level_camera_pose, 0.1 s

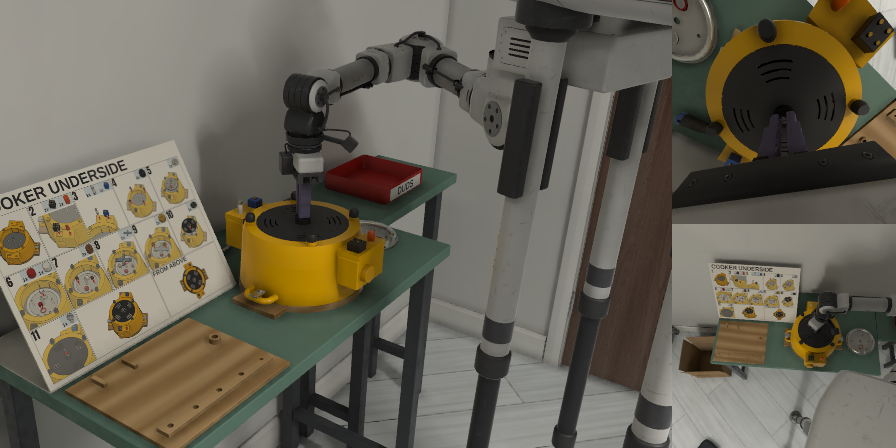R -41 534 1265, 0 100 0, 26 0 -97, 9. Base. Camera 1447, 2 41 91, 100 -4 0
R490634566500600500526500403009 B500500500

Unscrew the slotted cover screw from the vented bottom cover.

R490634566500600500546500411024
